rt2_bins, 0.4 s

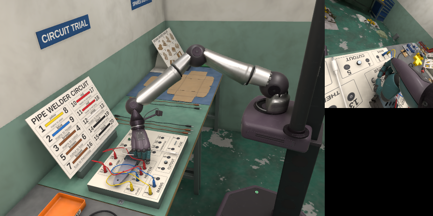R 473 398 843, 0 0 -100, -68 73 0, 0, tips 18 36 106, 19 53 108, 7 45 63, -10 41 56, -22 42 51. Base. Camera -59 1083 1591, 46 -73 -50, -86 -50 -7

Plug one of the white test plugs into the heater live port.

0 128 128 131 128 128 128 250 127 114 134 125 146 134 127 128 133 128 128 132 128 127 133 128 128 128
